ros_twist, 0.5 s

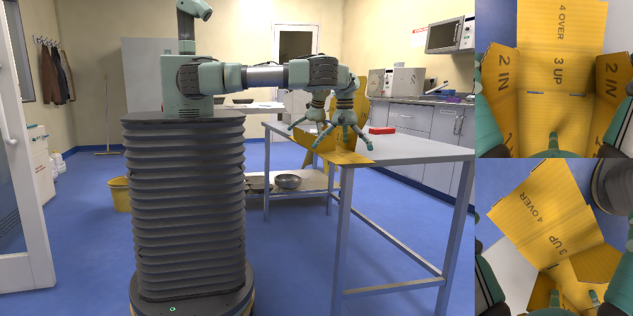R 581 -164 832, 0 -6 -100, -41 91 -5, 142, tips 0 -109 127, 95 55 129, -94 57 129. L 591 138 830, 0 31 -95, 86 48 15, 142, tips 0 109 127, 93 -54 130, -96 -56 128. Base. Camera 9 -1133 1071, 17 95 -25, 98 -17 -1

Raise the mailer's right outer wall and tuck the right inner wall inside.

right_twist: {linear: {x: -0.001, y: -0.073, z: 0.002}, angular: {x: 0.00, y: 0.01, z: 0.13}}
right_gripper: {position: 0.142}
right_thumb: {thumb_x: 0.000, thumb_y: 0.000, thumb_z: 0.000}
right_index: {index_x: 0.000, index_y: 0.000, index_z: 0.000}
right_middle: {middle_x: 0.004, middle_y: -0.008, middle_z: 0.007}
left_twist: {linear: {x: -0.001, y: -0.001, z: 0.001}, angular: {x: 0.00, y: 0.00, z: 0.00}}
left_gripper: {position: 0.142}
left_thumb: {thumb_x: 0.000, thumb_y: 0.000, thumb_z: 0.000}
left_index: {index_x: 0.003, index_y: -0.001, index_z: -0.001}
left_middle: {middle_x: 0.000, middle_y: 0.002, middle_z: 0.001}
cmd_vel: {linear: {x: 0.000, y: 0.000}, angular: {z: 0.002}}
